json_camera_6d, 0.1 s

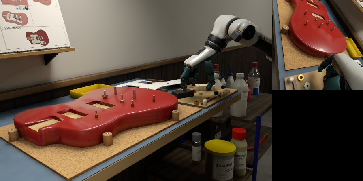R 201 -8 855, 4 97 24, -100 6 -8, 43, tips 15 7 120, 15 87 123, 6 44 74, -10 40 66, -22 39 60. Base. Camera 258, -4 -97 -24
{"arm": {"position": [0.201, -0.008, 0.855], "rotation": [0.092, 0.234, -0.968, -0.995, 0.057, -0.080], "gripper": 0.043, "thumb": [0.015, 0.007, 0.120], "index": [0.015, 0.087, 0.123], "middle": [0.006, 0.044, 0.074], "ring": [-0.010, 0.040, 0.066], "little": [-0.022, 0.039, 0.060]}, "base": [0.000, 0.000, 0.000]}

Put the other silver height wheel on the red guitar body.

{"arm": {"position": [0.201, -0.005, 0.855], "rotation": [0.126, 0.231, -0.965, -0.991, 0.065, -0.114], "gripper": 0.029, "thumb": [0.016, 0.017, 0.106], "index": [0.016, 0.077, 0.108], "middle": [0.006, 0.044, 0.074], "ring": [-0.010, 0.040, 0.066], "little": [-0.021, 0.039, 0.060]}, "base": [0.000, 0.000, 0.000]}
